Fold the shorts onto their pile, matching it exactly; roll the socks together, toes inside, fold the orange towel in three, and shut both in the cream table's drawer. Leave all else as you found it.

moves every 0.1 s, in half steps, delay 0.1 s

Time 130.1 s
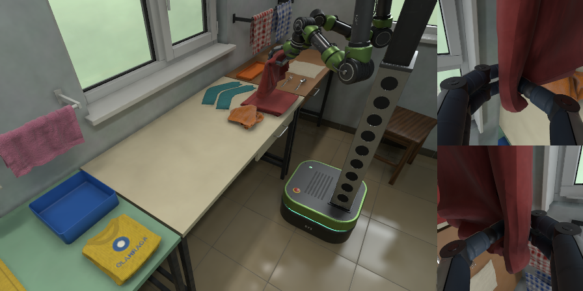C538 R589631635432558545452418532006t500491641i512514646m488515646e701606610 L563629595432558545548582468004t500509641i512487646m488488645e628606501

L499500495
hold
L502498501
hold
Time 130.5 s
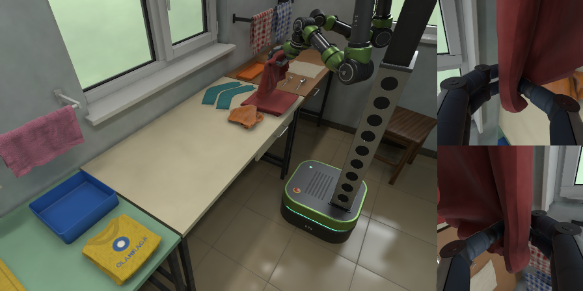C538 R588631634432558545452418532006t500491641i512514646m488515646e701606610 L562629595432558545548582468004t500509641i512487646m488488645e628606501

R504498500
hold
hold
hold
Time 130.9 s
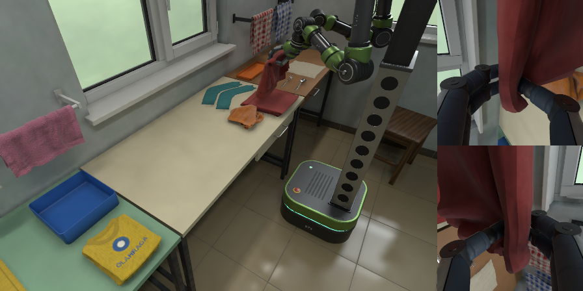C538 R589631635432558545452418532006t500491641i512514646m488515646e701606610 L562629595432558545548582468004t500509641i512487646m488488645e628606501

hold
hold
hold
hold
